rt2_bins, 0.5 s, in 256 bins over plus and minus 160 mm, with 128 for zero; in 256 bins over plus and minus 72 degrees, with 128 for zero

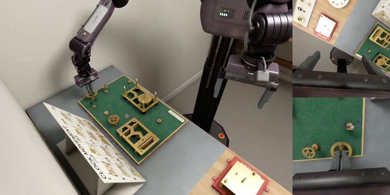R 402 -617 75, 0 0 -100, 91 -42 0, 4. L 540 62 407, 0 0 -100, 0 -100 0, 110. Base. Camera 999 -26 811, -64 -28 -71, -38 92 -2

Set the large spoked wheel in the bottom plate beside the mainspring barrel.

0 127 131 163 128 128 128 254 128 128 128 128 128 128 0 128 128 128
